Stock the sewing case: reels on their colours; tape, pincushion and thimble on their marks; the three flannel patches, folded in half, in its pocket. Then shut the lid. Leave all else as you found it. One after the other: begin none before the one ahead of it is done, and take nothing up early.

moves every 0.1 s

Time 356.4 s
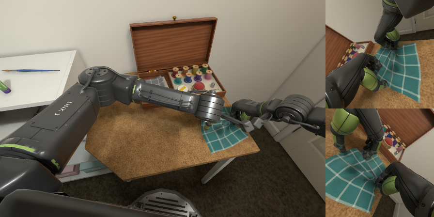C552 R575628330500600501456499590000t518537623i517552624m505546624r487547621l473549609e631563248 L547621323500600500447500415046t515484624i521423625m504423625r488422622l472420610e458568319 E509552

Ri503484493
hold
R499499499
hold
hold
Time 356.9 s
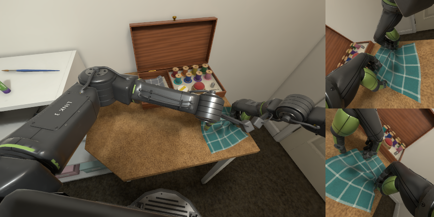C552 R575628330499600501456499590000t518537623i517552624m505545624r487547621l473549609e631563248 L547621323500600500447500415046t515484624i521423625m504423625r488422622l472420610e458568319 E509552

Rt501527487
hold
R499499499
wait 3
Rt500525489i503485493m500494496r500501501l499501500
Rt499509497i503498499m499508501r499513503l496511503
Rt497483502i503520502m499527504r499530502l498523503
Rt496468502i503530501m500538502r498539500l500535500
